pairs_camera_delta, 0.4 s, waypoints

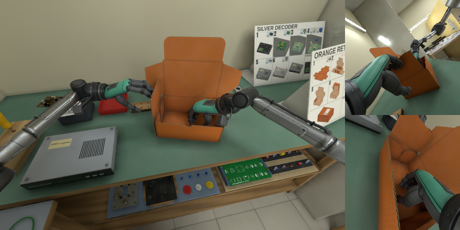R 99 37 591, -9 67 74, -80 -49 35, 28, tips 15 25 124, 21 69 125, 4 68 125, -12 69 121, -28 71 109. L -105 -44 542, 77 46 45, -64 56 52, 70, tips 15 -4 124, 21 -89 125, 4 -89 125, -13 -90 122, -28 -92 108. Base. Head 7 34. Camera 454, -2 -73 -68

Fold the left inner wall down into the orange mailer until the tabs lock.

R: position x=+1 y=+5 z=+5 rotation rx=-0.2 ry=-0.2 rz=+0.0 grip=+3 thumb thumb_x=+0 thumb_y=-3 thumb_z=+1 index index_x=+0 index_y=+0 index_z=+0 middle middle_x=+0 middle_y=-1 middle_z=+0 ring ring_x=+0 ring_y=-1 ring_z=+0 little little_x=+0 little_y=+0 little_z=+0 | L: position x=+64 y=+19 z=+9 rotation rx=+0.0 ry=-4.8 rz=+5.2 grip=+1 thumb thumb_x=+0 thumb_y=+0 thumb_z=+0 index index_x=+0 index_y=+0 index_z=+0 middle middle_x=+0 middle_y=+0 middle_z=+0 ring ring_x=+0 ring_y=+0 ring_z=+0 little little_x=+0 little_y=-1 little_z=+0 | base forward=+0 left=+0 turn_left=+0.0 | head pan=-0.1 tilt=+0.0
